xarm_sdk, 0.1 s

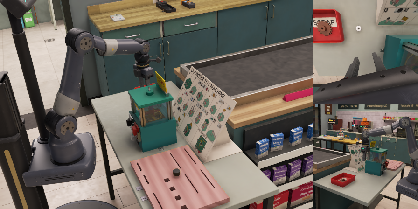R 452 271 956, 0 -1 -100, 51 -86 0, 40. Base. Camera 376 -1390 1805, 7 87 -50, 99 -12 -7
arm.set_servo_cartesian([451.7, 271.1, 955.9, 179.8, 0.4, 30.4])
arm.set_gripper_position(312)
base.move(0.0, 0.0, 0.0)

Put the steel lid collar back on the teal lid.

arm.set_servo_cartesian([473.7, 294.2, 915.1, 179.9, 0.2, 30.5])
base.move(0.1, 0.1, 0.0)
